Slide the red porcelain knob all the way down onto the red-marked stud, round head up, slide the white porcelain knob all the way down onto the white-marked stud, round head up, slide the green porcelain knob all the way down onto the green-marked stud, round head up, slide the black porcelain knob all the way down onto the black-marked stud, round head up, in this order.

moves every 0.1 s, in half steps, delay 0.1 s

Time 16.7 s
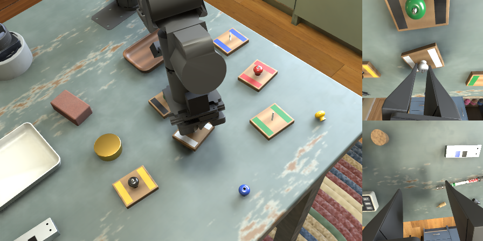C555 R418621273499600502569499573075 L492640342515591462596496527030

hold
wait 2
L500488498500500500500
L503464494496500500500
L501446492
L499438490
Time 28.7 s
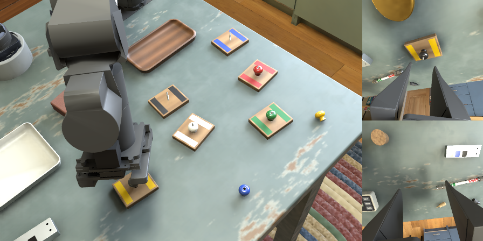C555 R418621273499600502569499573075 L466632317504589455600495500038

L498536498506500499500
L498536496506500499492
L498538498
L498530498504500498500
L498520496
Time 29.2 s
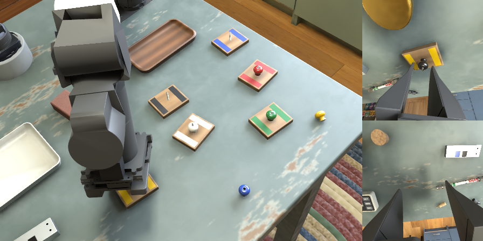C555 R418621273499600502569499573075 L466638316504591458600495500030

hold
L498516500504500498470
hold
hold
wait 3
L498492496500500500500
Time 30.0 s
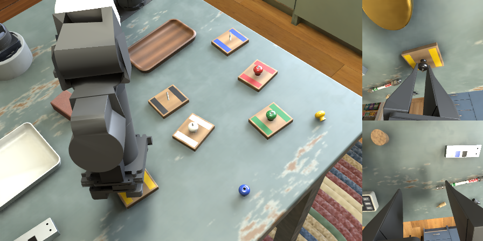C555 R418621273499600502569499573075 L466639316504591458600495500017

L501470494496500500500
L498462496
L498458498
L499448494
L498446496
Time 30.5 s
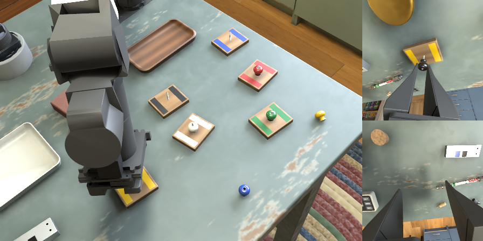C555 R418621273499600502569499573075 L466634316504591459600495500017

L505454513496498500500
L508464535496494500500
L519472563496490500500
L532480586496486500500
L539488595496484500500
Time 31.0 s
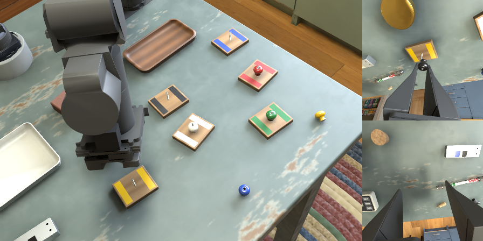C555 R418621273499600502569499573075 L468628324506591458600496504017

L537494595496484500500
L535498597496484498500
L535498597496484498500
L536500593496484500500
L533500582496486500500
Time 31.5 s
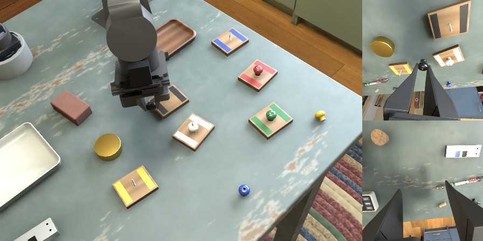C555 R418621273499600502569499573075 L476628349510590459599496516017

L523506561496490500500
L516512540496494500500
L510512519
L503506506
L500500500
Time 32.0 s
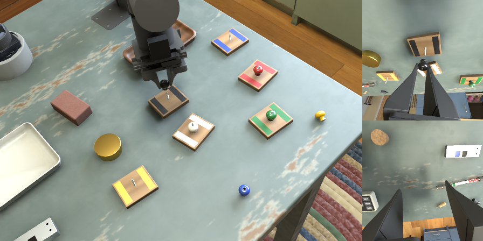C555 R418621273499600502569499573075 L481631360514590459597496523017

hold
hold
hold
L502504496500504500500
L503512494504506498500
L502520496506504499500
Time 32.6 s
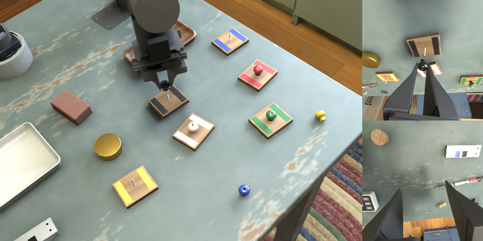C555 R418621273499600502569499573075 L481632360514590460598495522017

L502520496506502501500
L504516496504502500500
L503514494502502500500
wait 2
L503490494500500500500
L503472494496500500500
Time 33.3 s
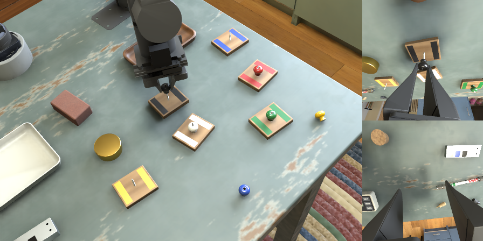C555 R418621273499600502569499573075 L481634361513592462598495520017

L502472496492502499500
L502482498488502501500
hold
L500494500
L500498502496502500500
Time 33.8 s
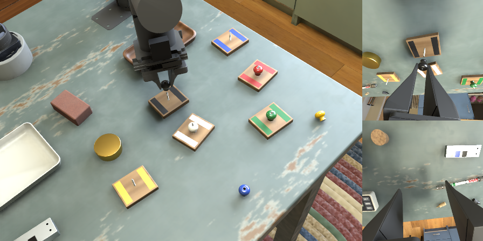C555 R418621273499600502569499573075 L481631360512590459598496520017

hold
hold
hold
L501504494498500500500
L501514492502498502500
L503520494504498502500
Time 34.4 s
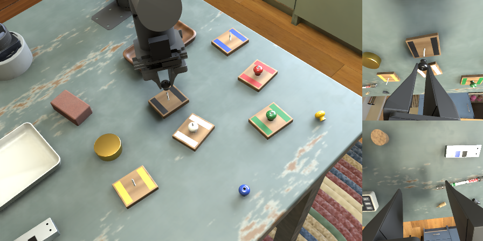C555 R417621273499600502569499573075 L481631360513590458598495520017

L500522496506500503500
L501518494504500502500
L503514494
L503508494502500500500
hold
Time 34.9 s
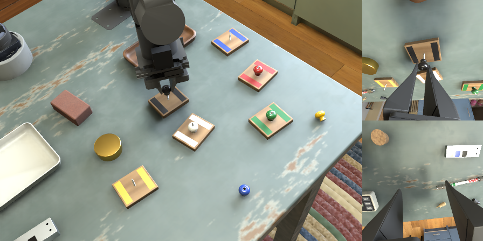C555 R418621273499600502569499573075 L481635360511592462598496520017

hold
hold
L502506496496500500500
L502512498494500497500
L500526502496500500500
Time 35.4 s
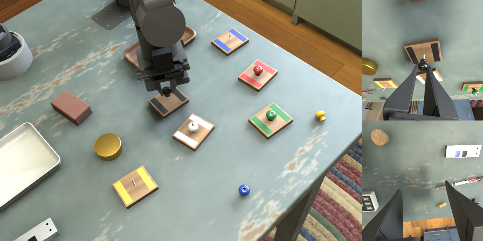C555 R418621273499600502569499573075 L481636360512592461598496520017

L501530506502500500500
L500524504
L500518504
L501516506
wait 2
L501516506502500500521
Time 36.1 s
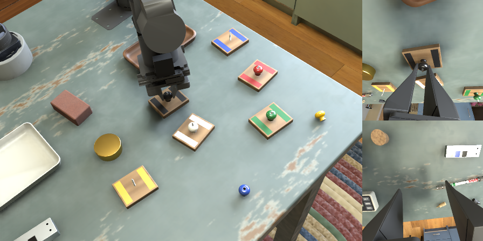C555 R418621273499600502569499573075 L481640360512591461598496520017

hold
hold
L502510502
L500496498500500500500
L501470492496500500500
L503442490496500500515
